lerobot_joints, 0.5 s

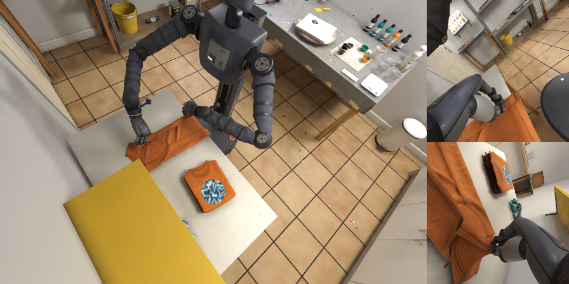R joints 62 26 -69 79 75 -48 -58, 638 -29 109, 48 2 -88, -4 100 0, 0, tips 16 39 125, 22 51 126, 4 48 126, -12 47 121, -27 50 110. L joints 56 43 -91 122 79 -41 -32, 299 4 60, -3 -16 -99, 21 96 -17, 0, tips 15 -37 125, 21 -50 126, 8 -50 126, -13 -47 122, -28 -49 109. Torso joints 705. Base. Camera 812 458 1040, -42 -21 -89, -65 75 13
{"right_j1.pos": 61.7, "right_j2.pos": 26.3, "right_j3.pos": -69.5, "right_j4.pos": 79.2, "right_j5.pos": 75.5, "right_j6.pos": -47.6, "right_j7.pos": -58.3, "right_grip.pos": 0, "right_thumb_x.pos": 15.8, "right_thumb_y.pos": 38.9, "right_thumb_z.pos": 124.8, "right_index_x.pos": 22.0, "right_index_y.pos": 51.3, "right_index_z.pos": 126.0, "right_middle_x.pos": 4.2, "right_middle_y.pos": 48.4, "right_middle_z.pos": 126.1, "right_ring_x.pos": -12.3, "right_ring_y.pos": 47.2, "right_ring_z.pos": 121.4, "right_little_x.pos": -27.1, "right_little_y.pos": 49.5, "right_little_z.pos": 109.6, "left_j1.pos": 56.1, "left_j2.pos": 42.6, "left_j3.pos": -91.2, "left_j4.pos": 122.1, "left_j5.pos": 78.8, "left_j6.pos": -41.0, "left_j7.pos": -32.4, "left_grip.pos": 0, "left_thumb_x.pos": 15.1, "left_thumb_y.pos": -36.6, "left_thumb_z.pos": 124.5, "left_index_x.pos": 20.8, "left_index_y.pos": -50.4, "left_index_z.pos": 125.6, "left_middle_x.pos": 8.4, "left_middle_y.pos": -50.1, "left_middle_z.pos": 126.1, "left_ring_x.pos": -12.7, "left_ring_y.pos": -47.3, "left_ring_z.pos": 122.1, "left_little_x.pos": -28.1, "left_little_y.pos": -48.6, "left_little_z.pos": 109.3, "t1.pos": 704.6, "forward.pos": 0.0, "left.pos": 0.0, "turn_left.pos": 0.0}

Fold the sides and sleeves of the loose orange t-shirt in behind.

{"right_j1.pos": 61.2, "right_j2.pos": 17.9, "right_j3.pos": -68.5, "right_j4.pos": 66.0, "right_j5.pos": 84.3, "right_j6.pos": -49.9, "right_j7.pos": -73.4, "right_grip.pos": 0, "right_thumb_x.pos": 20.3, "right_thumb_y.pos": 78.8, "right_thumb_z.pos": 102.2, "right_index_x.pos": 18.0, "right_index_y.pos": 27.5, "right_index_z.pos": 113.9, "right_middle_x.pos": 5.0, "right_middle_y.pos": 36.6, "right_middle_z.pos": 119.3, "right_ring_x.pos": -12.3, "right_ring_y.pos": 47.1, "right_ring_z.pos": 121.4, "right_little_x.pos": -27.1, "right_little_y.pos": 49.5, "right_little_z.pos": 109.6, "left_j1.pos": 55.0, "left_j2.pos": 45.2, "left_j3.pos": -91.4, "left_j4.pos": 120.3, "left_j5.pos": 83.8, "left_j6.pos": -39.9, "left_j7.pos": -40.6, "left_grip.pos": 0, "left_thumb_x.pos": 20.0, "left_thumb_y.pos": -75.6, "left_thumb_z.pos": 102.9, "left_index_x.pos": 18.8, "left_index_y.pos": -27.4, "left_index_z.pos": 114.6, "left_middle_x.pos": 4.8, "left_middle_y.pos": -37.7, "left_middle_z.pos": 119.2, "left_ring_x.pos": -12.7, "left_ring_y.pos": -47.2, "left_ring_z.pos": 122.0, "left_little_x.pos": -28.0, "left_little_y.pos": -48.5, "left_little_z.pos": 109.3, "t1.pos": 704.6, "forward.pos": 0.0, "left.pos": 0.0, "turn_left.pos": 0.0}
